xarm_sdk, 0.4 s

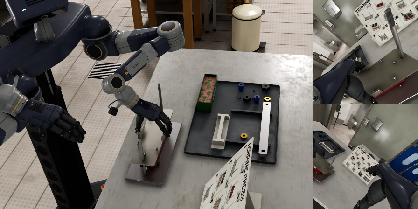R 371 -326 391, 18 8 -98, 91 38 20, 96, tips 15 -12 123, 21 106 124, 4 106 125, -13 107 122, -28 104 102. L 413 34 103, 7 2 -100, -96 -26 -7, 96, tips 15 12 123, 21 -105 124, 4 -106 125, -13 -107 122, -27 -102 104. Base. Camera 1066 -862 1151, -44 63 -64, 86 50 -10
right.set_servo_cartesian([371.2, -326.3, 390.8, 168.6, -0.2, 112.6])
right.set_gripper_position(850)
right.move_thumb(14.9, -12.0, 123.1)
right.move_index(21.1, 105.7, 124.2)
right.move_middle(4.0, 106.3, 125.3)
right.move_ring(-12.5, 106.7, 121.6)
right.move_little(-28.1, 104.4, 102.2)
left.set_servo_cartesian([412.6, 33.5, 103.3, -176.0, -0.2, -75.1])
left.set_gripper_position(850)
left.move_thumb(15.2, 12.4, 122.9)
left.move_index(21.0, -105.4, 124.3)
left.move_middle(3.8, -106.4, 125.3)
left.move_ring(-12.9, -106.6, 121.8)
left.move_little(-27.3, -101.6, 103.7)
base.move(0.0, 0.0, 0.0)

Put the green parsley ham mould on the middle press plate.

right.set_servo_cartesian([371.3, -326.3, 390.7, 168.7, -0.2, 112.6])
left.set_servo_cartesian([412.5, 33.5, 103.4, -176.0, -0.2, -75.1])
left.move_thumb(15.2, 12.4, 123.2)
left.move_index(21.0, -105.4, 124.6)
left.move_middle(3.9, -106.7, 125.3)
left.move_ring(-12.8, -106.0, 121.8)
left.move_little(-28.0, -104.8, 101.7)
base.move(0.1, -0.1, 0.0)
